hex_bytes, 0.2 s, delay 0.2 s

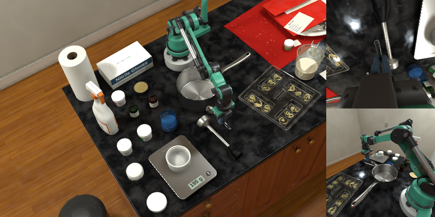R 93 1211 782, -2 100 4, -82 0 -57, 6. Camera 1314, -8 82 57, 99 10 0

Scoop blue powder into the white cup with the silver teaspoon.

5B985677381686A583FF0
